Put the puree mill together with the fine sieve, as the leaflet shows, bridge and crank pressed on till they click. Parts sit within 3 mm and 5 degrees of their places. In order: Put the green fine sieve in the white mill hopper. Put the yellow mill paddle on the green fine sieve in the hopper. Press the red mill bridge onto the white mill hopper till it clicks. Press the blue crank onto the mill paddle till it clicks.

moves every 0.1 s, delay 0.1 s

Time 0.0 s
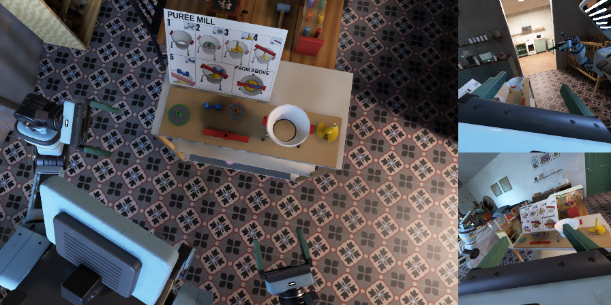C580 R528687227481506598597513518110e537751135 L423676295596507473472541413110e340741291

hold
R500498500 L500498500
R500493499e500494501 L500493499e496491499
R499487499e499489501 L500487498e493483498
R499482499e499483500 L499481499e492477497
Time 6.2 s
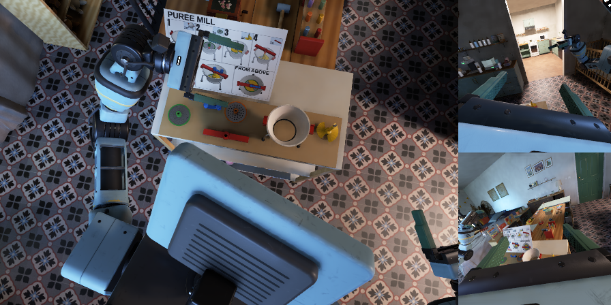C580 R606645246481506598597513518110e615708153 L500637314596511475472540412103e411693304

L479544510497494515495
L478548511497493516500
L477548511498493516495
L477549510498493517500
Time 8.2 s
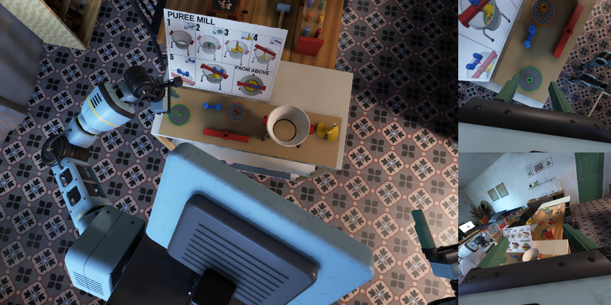C580 R606645246481506598597513518110e615708153 L450739336528596502504501400060e376701286

L493539504
L498533503500500501500
L500529502
L502521501
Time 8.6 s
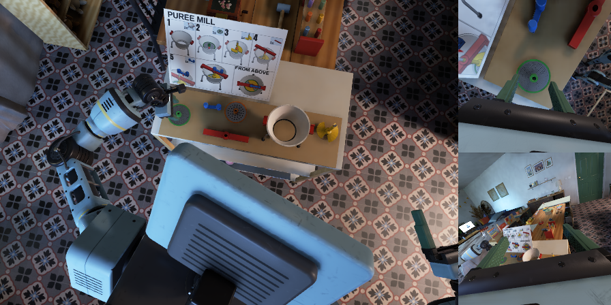C580 R606645246481506598597513518110e615708153 L447756337522597501506500400060e377706285

L502515500
L501507500
hold
L501500500
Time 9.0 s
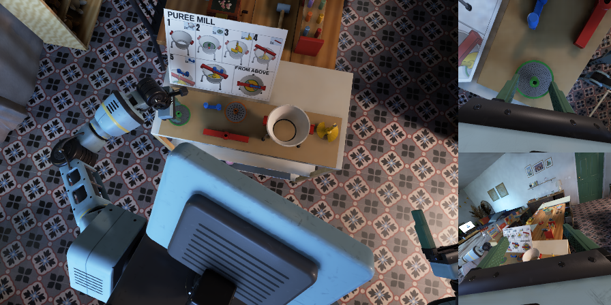C580 R606645246481506598597513518110e615708153 L447761337522597501506500400060e378708285

hold
L500500500
hold
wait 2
L499506500
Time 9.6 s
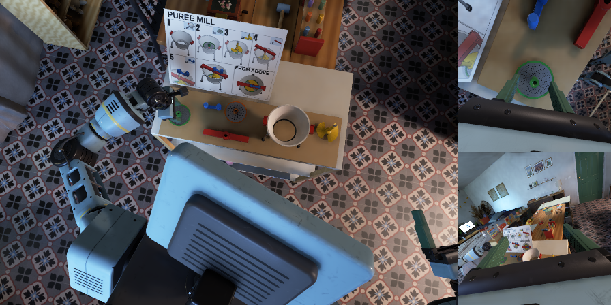C580 R606645246481506598597513518110e615708153 L447761337522597501506500400060e378708285

L498511500500500500476
L498512499
L499509499
L500505500
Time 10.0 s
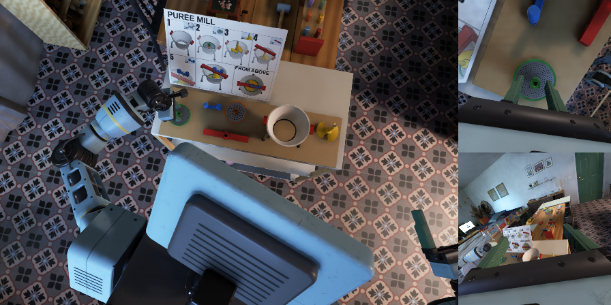C580 R606645246481506598597513518110e615708153 L447765337522597501506500400037e378709284

hold
L500500500
L500500500500500500464
hold
hold
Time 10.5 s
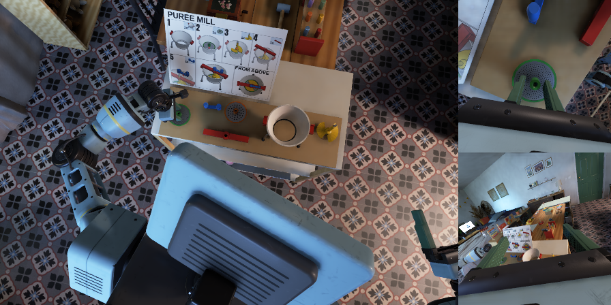C580 R606645246481506598597513518110e615708153 L447766337522597501506500400032e378710284

hold
L501499499
L510493498500501500500
L521485496500502500500
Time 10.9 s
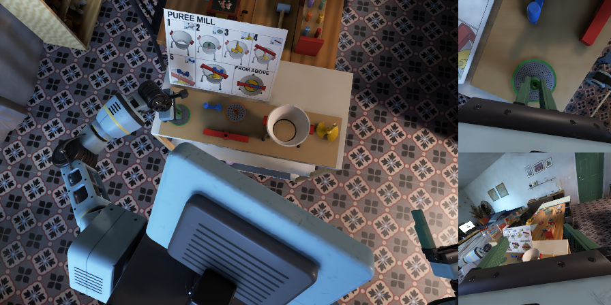C580 R606645246481506598597513518110e615708153 L447766337522597501506500400018e378710284

L533476494500503500500
L540471492500504500500
L544469492500504500500
L544469492500504500500
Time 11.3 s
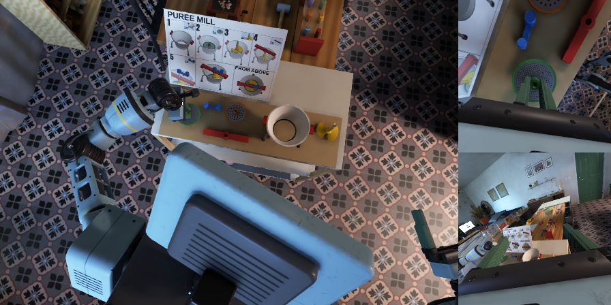C580 R606645246481506598597513518110e615708153 L460757335523597500501500400018e385710289

L544469492500504500500
L544468492500504500500
L544470492500504500500
L545471491500505500500
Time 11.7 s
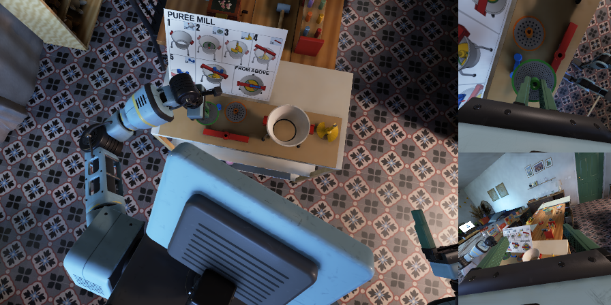C580 R606645246481506598597513518110e615708153 L479743331522597499496500400018e400708296

L548476491500505500500
L550480491500504500500
L552486490500504500500
L553491490501504499500
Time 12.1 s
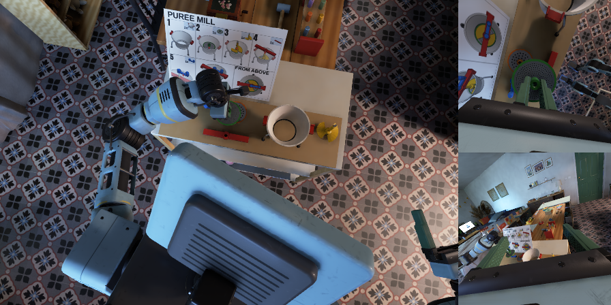C580 R606645246481506598597513518110e615708153 L499733327522598497489500401018e419704302

L553496490501504499500
L553499491500504500500
L553501491500504500500
L553501490500504499500
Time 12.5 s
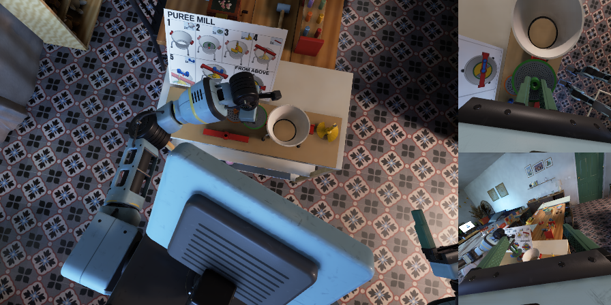C580 R606645246481506598597513518110e615708153 L522730323522598496483500402018e441700302

L547501491501504499500
L540500493501503499500
L529500495
L520500497500501500500
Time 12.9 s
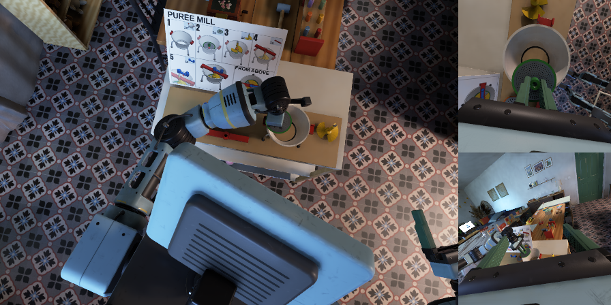C580 R606645246481506598597513518110e615708153 L543731318522597495477500403018e460695297

L510500499500501500500
L504500499
hold
L500500500
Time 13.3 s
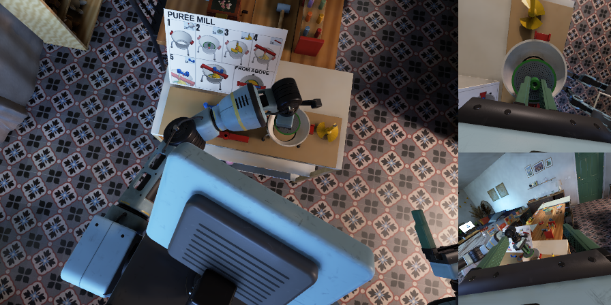C580 R606645246481506598597513518110e615708153 L548731317522597495476500403018e465693294

hold
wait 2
L503509500
L505519499
L506530498
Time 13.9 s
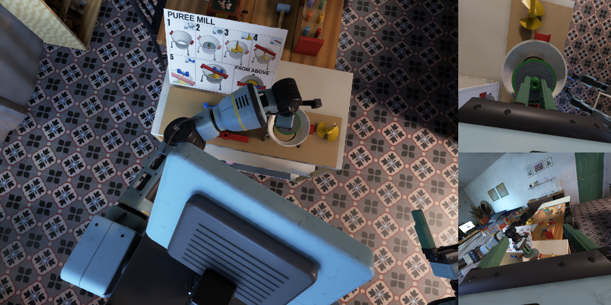C580 R606645246481506598597513518110e615708153 L549732318522597495476500403018e466693294

L505535499
L503538500
L501536500
L500527500
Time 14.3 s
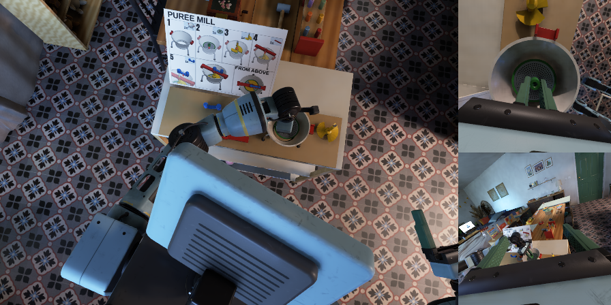C580 R606645246481506598597513518110e615708153 L551747317522598495476500403018e468699291

L500516500
L500508500
L500505500
hold
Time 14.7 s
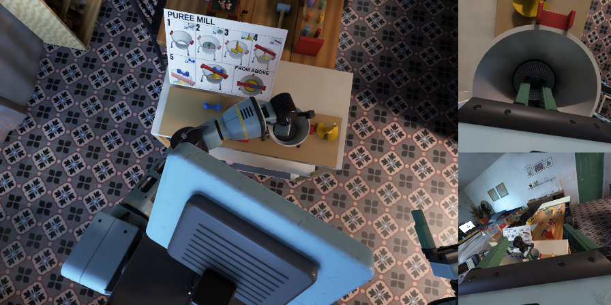C580 R606645246481506598597513518110e615708153 L551755317522597495476500403018e468703290

L500501500
hold
hold
L500501500500500500518
hold
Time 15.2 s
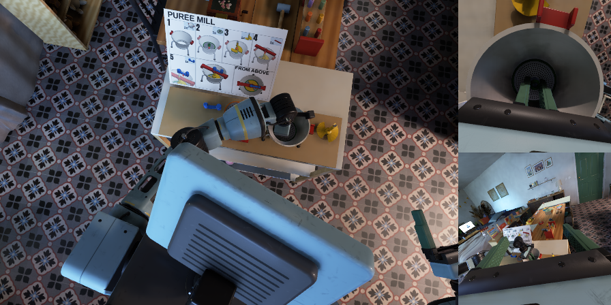C580 R606645246481506598597513518110e615708153 L551756317522597495476500403019e468703290

L500500500
hold
hold
hold
R499510507498499499496 L500488500
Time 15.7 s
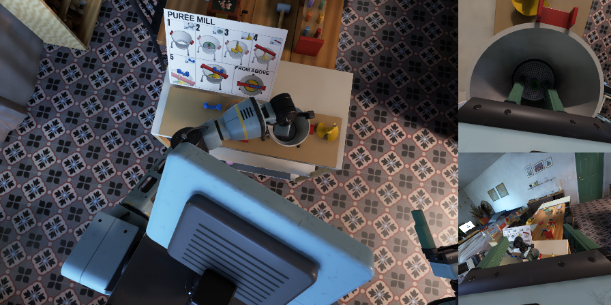C580 R606645246481506598597513518110e615708153 L551756317522597495476500403036e468703290

R497521515496498498490 L500474500
R496533523493497496500 L499460501e498486506
R496540527492496495494 L496454500500500500505
R496543529491496495500 L486454499500499497500
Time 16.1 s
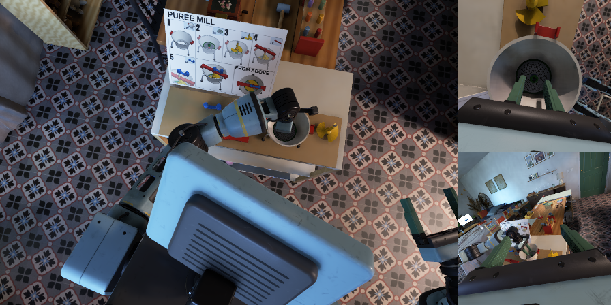C580 R605655253478514597597511521094e615708153 L550743317522597495476500403036e467699291

R495543529491496495494 L475459499499498494500
R494543529491496496500 L462475500498497491500
R494542529491497496493 L455490499498497490505
R495543530491497495500 L452504498498497489500
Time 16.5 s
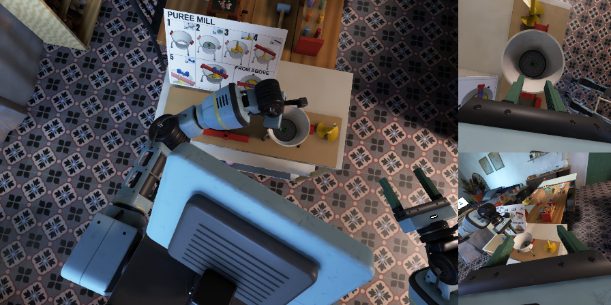C580 R603674266474528592596508525082e616705153 L538729317532595495479502402046e453698299

R496543529491496495494e507490518 L452511498497498489504e438532498
R497543528491496495500e503507528 L453517498497498490500
R496542529491496495494e500516534 L454519498498497490504
R495543530491496495500 L454521498498497489500
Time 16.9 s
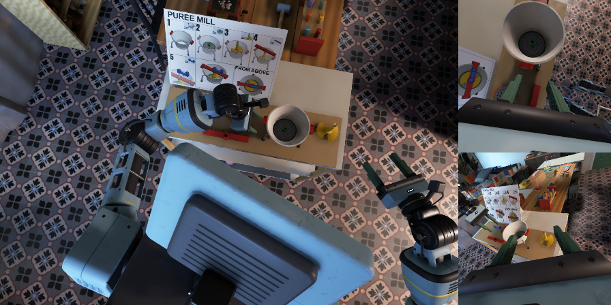C580 R602692279471542586595504530069e619701160 L518733316547588494484502401054e427711299

R495543529491496495493 L454521499498497489503
R495543529491497495500 L455521499498497489500
R496542528491497495494 L457520499498497489503
R496542528491496495500 L461518499498498491500
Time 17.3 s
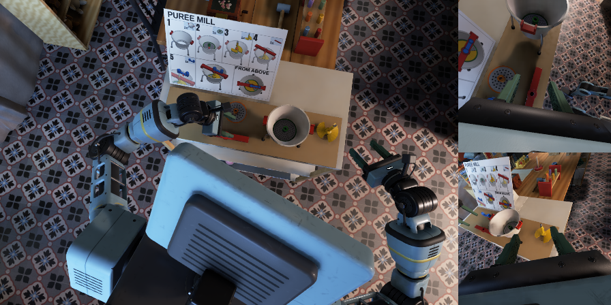C580 R600711292470555578594502535056e617709176 L498742316561579495489502401060e400719290

R495543528491496495494 L465516499498498492500
R495542528491497495500 L474512499498498494500
R494542527492497496500 L481509499499499496500
R494537524495498497500 L491504500500500498500
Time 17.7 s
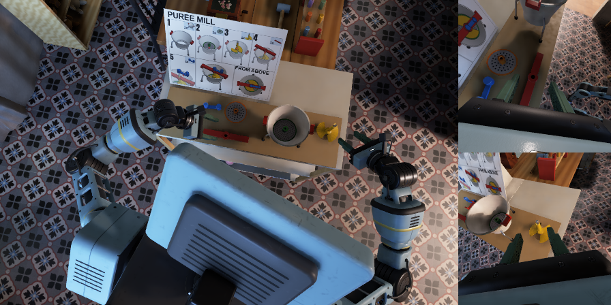C580 R598729305470568567591500540050e613715192 L484748315569572495492500400060e382721280

R494532521 L498501500500500499505
R495526518 L500500500
R495522515
R496516511 L500500500500500500497
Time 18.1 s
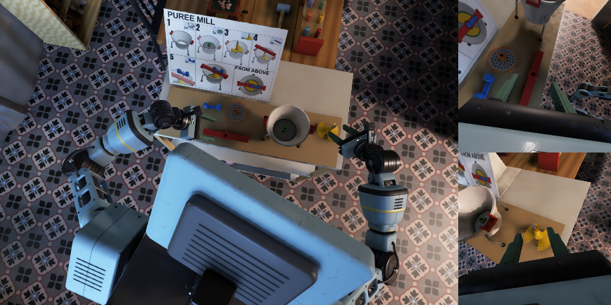C580 R595743314470570565591500542050e607719201 L483749315570571495492501400065e380720278

R497512507
R498506504
hold
hold
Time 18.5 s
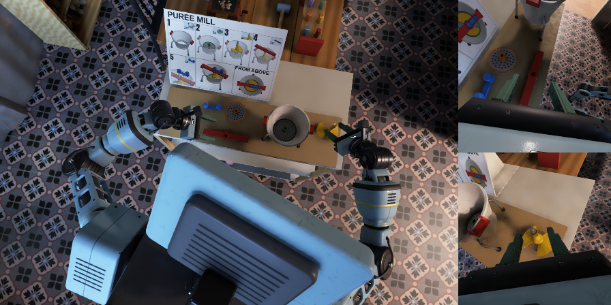C580 R594747316470570565591500541050e605721204 L483749315570571495492501400062e380720278

R500500500
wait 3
R499501503
R498502506500500500478
R498502507
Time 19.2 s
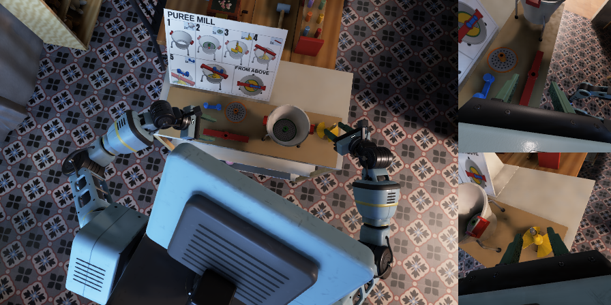C580 R594747317470570565591500541050e604721205 L483749315570571495492501400062e380720278

R499502505
hold
hold
R500500500500500500472
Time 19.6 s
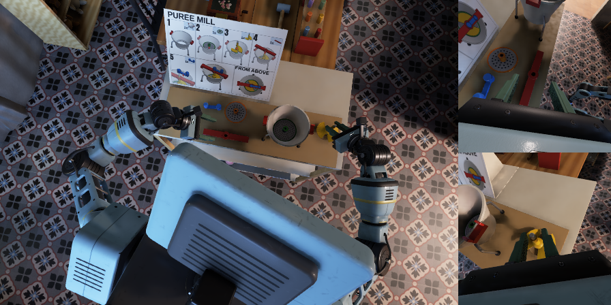C580 R593748319470570565591500541028e603721207 L483749315570571495492501400062e380720278

hold
hold
hold
R500498500
R500488500
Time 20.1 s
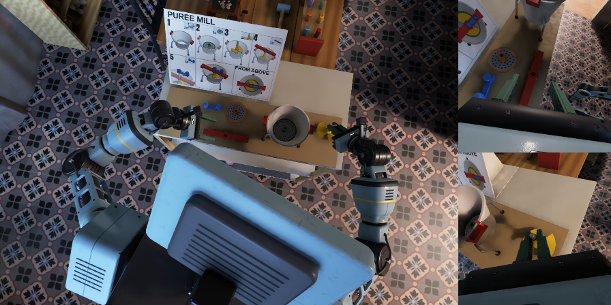C580 R593748319470570565591500541010e603721207 L483749315570571495492501400062e380720278

R500475499
R498462493500498500500
R496454485500497500500
R493452478500496500500
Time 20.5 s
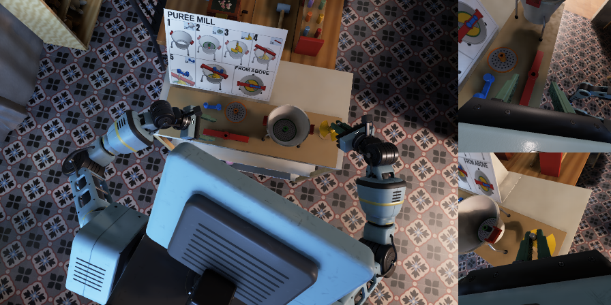C580 R593736317470570565590500543011e606717207 L483749315570571495492500400062e380720278

R488456474500494501500
R476462477500493501500
R463470484500494500500
R453481494500494500500
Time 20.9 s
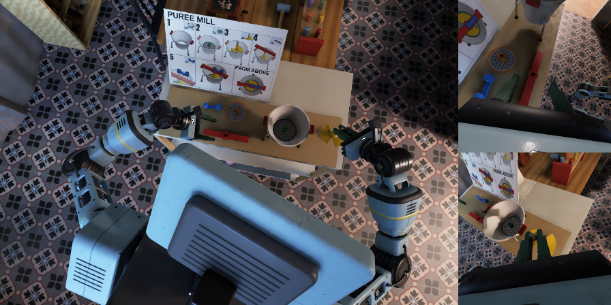C580 R585718307464570562587500550011e611711202 L483749315570571495492501400062e380720278

R448489501500494501500
R453496505500495501500
R460500505500495500500
R470501504500496500500
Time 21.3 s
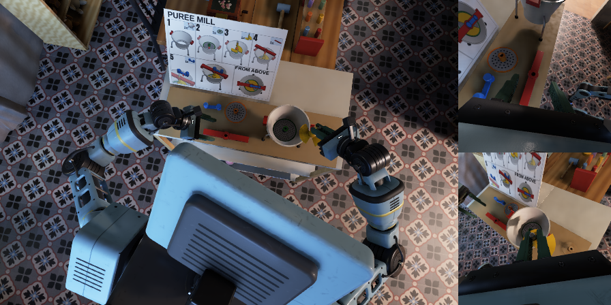C580 R564714308459570559582500557011e608712209 L483749315570571495492500400062e380720278

R479500503500498500500
R489500502500499500500
R496500501
hold
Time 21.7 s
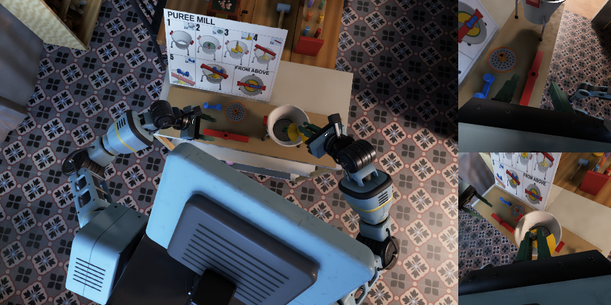C580 R557714309458570558581500559011e605712214 L483749315570571495492501400062e380720278

hold
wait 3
R494503508
R488508516
R484518521
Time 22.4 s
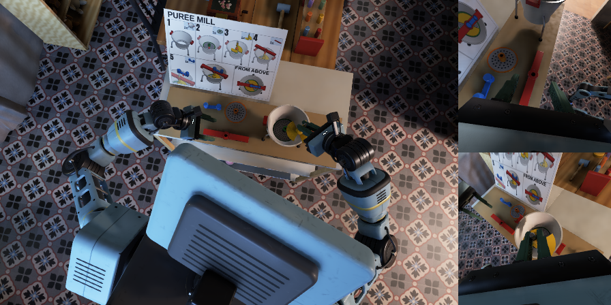C580 R555715311457570558581500559011e604713215 L483749315570571495492501400062e380720278

R484527522
R489536514
R496539505
R499531500
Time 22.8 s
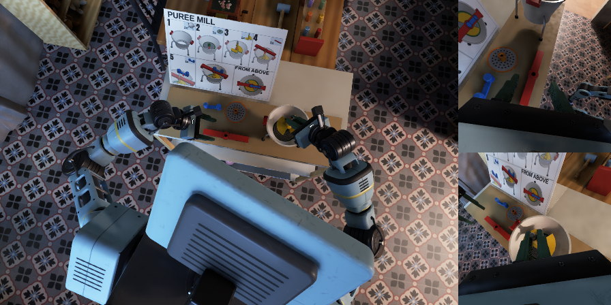C580 R550728319458570558581500559011e598717220 L483749315570571495492500400062e380720278

R500520499
R500513499
R500511500
R500508500
